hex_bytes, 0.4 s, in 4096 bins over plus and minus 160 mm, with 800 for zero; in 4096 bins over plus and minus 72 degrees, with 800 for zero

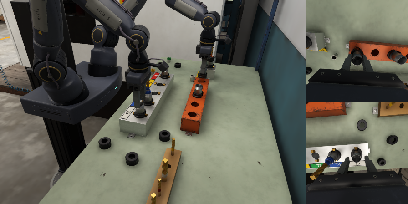R -45 394 640, 0 100 1, -29 0 -96, 47. L 245 396 934, -1 100 0, -30 0 -95, 32. Base. Camera 1369, 0 53 85, 100 -1 0

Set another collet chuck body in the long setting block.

9B4B0D6B1800800800C1D6B295857E800800800FFF800800800
